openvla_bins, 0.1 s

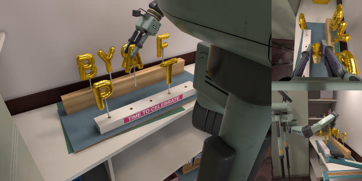R -15 -156 795, -53 84 13, -50 -44 75, 24. Camera 544, -6 -84 -53

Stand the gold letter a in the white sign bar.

119 140 119 128 128 128 29
